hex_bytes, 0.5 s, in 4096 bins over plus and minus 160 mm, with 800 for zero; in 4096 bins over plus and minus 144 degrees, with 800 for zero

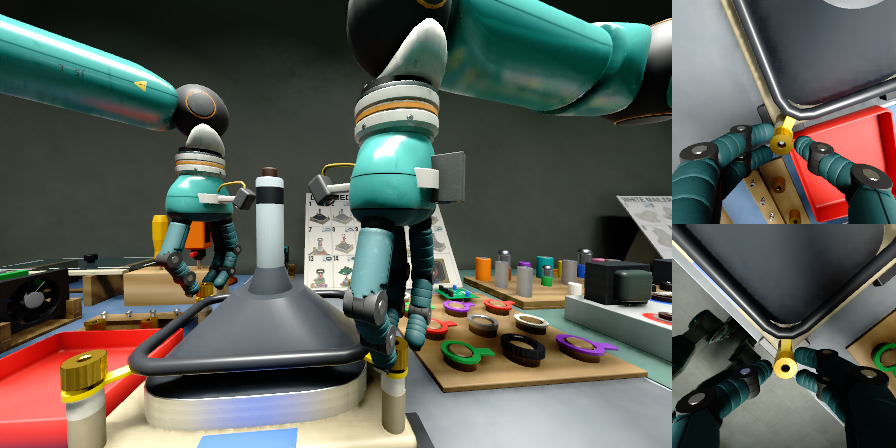R 44 92 172, 0 100 0, 56 0 83, 19, tips 0 -19 146, 12 17 146, -12 18 147. L -190 93 319, 0 100 0, -32 0 -95, 18, tips 0 18 145, 12 -17 146, -12 -17 146. Base. Head -7 2. Camera 195, 0 4 100, 100 0 0

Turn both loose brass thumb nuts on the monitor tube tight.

7E980F7E38008044A3D5E80080080080081E80B8008008008107F37E27FA7FF4A4D768008008008007FB80D8007F580D800800800800800
